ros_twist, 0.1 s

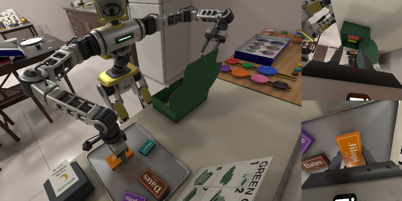R 490 -349 47, 0 -1 -100, -100 0 0, 57. L 404 338 218, 0 -71 -70, 100 -1 0, 50. Base. Camera 864 -435 604, -62 45 -64, 65 75 -10

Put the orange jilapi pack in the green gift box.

right_twist: {linear: {x: -0.025, y: 0.070, z: 0.209}, angular: {x: 0.04, y: 0.01, z: 0.98}}
right_gripper: {position: 0.053}
left_twist: {linear: {x: 0.000, y: 0.000, z: 0.000}, angular: {x: 0.00, y: 0.00, z: 0.00}}
left_gripper: {position: 0.050}
cmd_vel: {linear: {x: 0.000, y: 0.000}, angular: {z: 0.00}}
